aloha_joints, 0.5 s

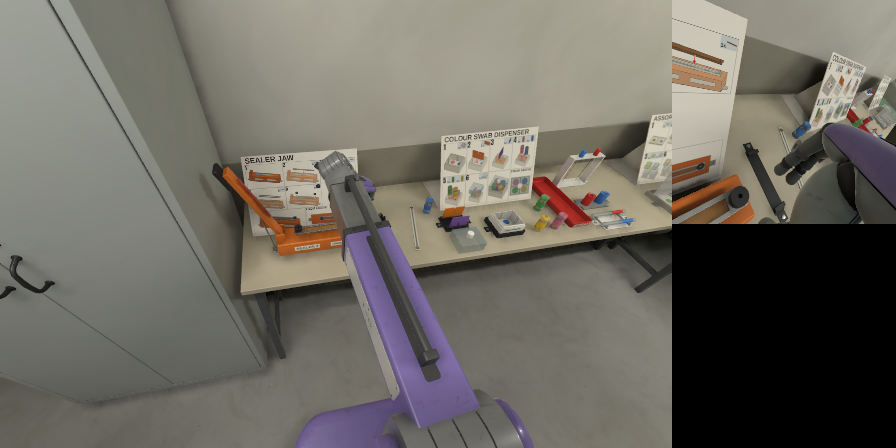R joints -5 92 120 -33 -77 68, 718 -34 211, 0 1 -100, 51 -86 -1, 42, tips 15 19 122, 24 76 123, 7 76 123, -9 31 78, -19 32 70. Torso joints 688. Base. Head -10 47. Camera 35 158 867, 67 -12 -73, -17 -98 0
[-0.087, 1.611, 0.120, -0.584, -1.339, 1.187, 0.45, 0.015, 0.019, 0.122, 0.024, 0.076, 0.123, 0.007, 0.076, 0.123, -0.009, 0.031, 0.078, -0.019, 0.032, 0.070, 0.688, 0.000, 0.000, 0.000, -0.175, 0.822]

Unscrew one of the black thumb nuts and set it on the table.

[-0.081, 1.537, 0.246, -0.558, -1.871, 2.062, 0.45, 0.015, 0.019, 0.122, 0.023, 0.076, 0.123, 0.007, 0.075, 0.123, -0.009, 0.032, 0.078, -0.018, 0.032, 0.071, 0.688, 0.000, 0.000, 0.000, -0.174, 0.822]
